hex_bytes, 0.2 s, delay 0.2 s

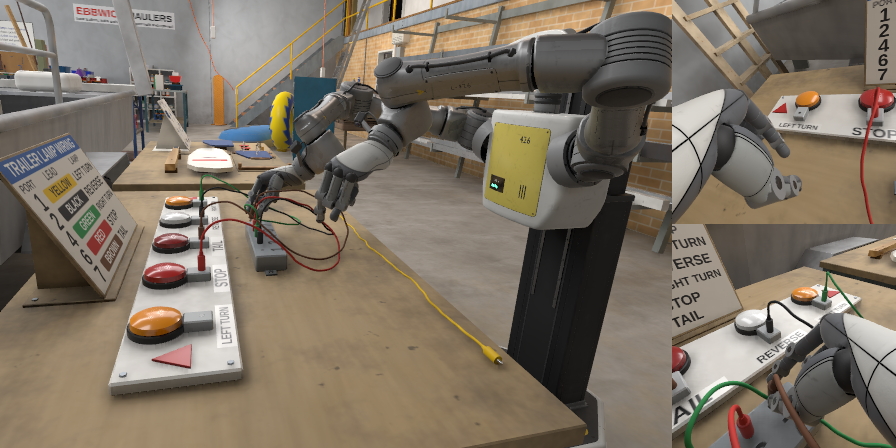R -186 298 1077, -41 81 -41, -72 -1 70, 0, tips 16 37 134, 28 59 136, 7 48 68, -11 46 60. L -2 210 762, -30 95 5, 55 13 82, 12, tips 15 -31 134, 17 -71 135, 7 -47 80, -11 -43 71. Base. Camera 370, 1 29 96, 100 -5 0

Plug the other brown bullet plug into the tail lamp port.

7E27FC81A800800800FFF7F47F880A800800800800800800800800800800800800800800800E11800800800800800800800800800800800800800800800
